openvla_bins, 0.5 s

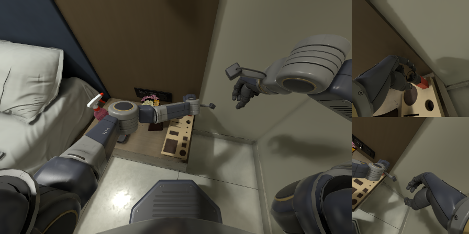R 214 -53 439, 0 58 81, 14 -81 58, 23, tips 15 28 124, 24 66 125, 7 66 125, -10 40 66, -22 40 59. L 98 -68 823, 0 40 92, -4 92 -40, 14, tips -2 -27 125, 32 -68 126, 6 -45 70, -10 -42 62, -21 -41 56. Base. Head 0 54. Camera 757, 0 -58 -82

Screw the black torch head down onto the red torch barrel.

128 128 128 128 128 128 60 128 128 128 128 128 128 128 128 128 128 128 128 128 128 128 128 128 128 128 128 128 10 138 113 125 122 143 125 128 128 128 128 128 128 128 128 128 128 128 128 128 128
